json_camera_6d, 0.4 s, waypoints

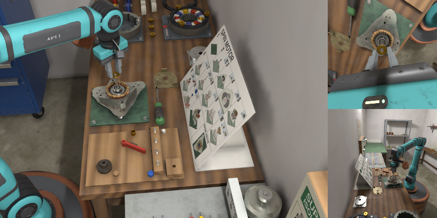R -174 -130 1294, 2 69 73, -74 49 -45, 27. Camera 1801, -1 -69 -73
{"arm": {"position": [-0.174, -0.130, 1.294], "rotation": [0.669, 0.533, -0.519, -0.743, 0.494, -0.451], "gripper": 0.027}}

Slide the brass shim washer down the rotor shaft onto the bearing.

{"arm": {"position": [-0.174, -0.125, 1.300], "rotation": [0.669, 0.533, -0.518, -0.744, 0.494, -0.451], "gripper": 0.021}}
